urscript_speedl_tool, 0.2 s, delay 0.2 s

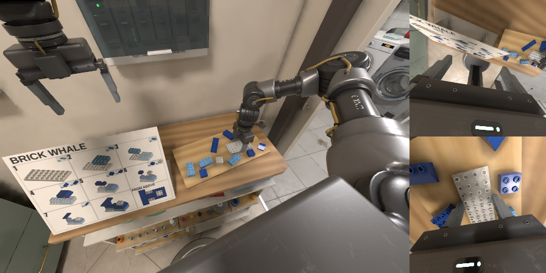R 177 574 463, 0 100 0, 34 0 -94, 63. L -274 197 288, 0 100 0, 91 0 41, 110. Head -24 48. Camera 599, 0 74 67, 100 0 0

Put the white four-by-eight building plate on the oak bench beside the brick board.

speedl(in_tool([0.000, 0.000, -0.064, 0.00, 0.00, 0.00]), a=5) # right
rq_move(134) # right
speedl(in_tool([0.000, 0.000, 0.000, 0.00, 0.00, 0.00]), a=5) # left
rq_move(0) # left
set_head([0.00, 0.00])
